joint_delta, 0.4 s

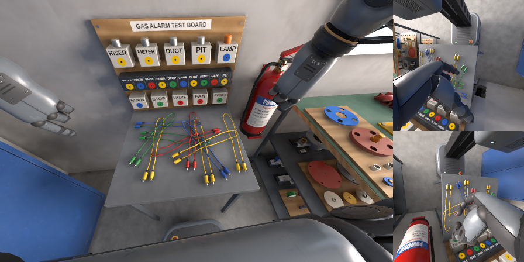R joints 18 96 15 116 -69 99 79, 407 -300 1065, 63 -29 -72, -44 64 -64, 6, tips 17 30 108, 25 62 109, 6 44 75, -13 40 67. L joints 111 114 -87 121 -64 88 74, 411 301 1064, 62 31 -72, 44 63 64, 71, tips 17 13 122, 29 -105 124, 6 -44 75, -13 -41 67. Torso joints 530. Base. Head -8 50. Camera 127 -12 1281, 64 -9 -77, -14 -99 0

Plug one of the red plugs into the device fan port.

R505507491501504494501501t500500500i500500500m500500500r500500500 L499507500502501501495501t500500500i500500500m500500500r500500500 B500500473
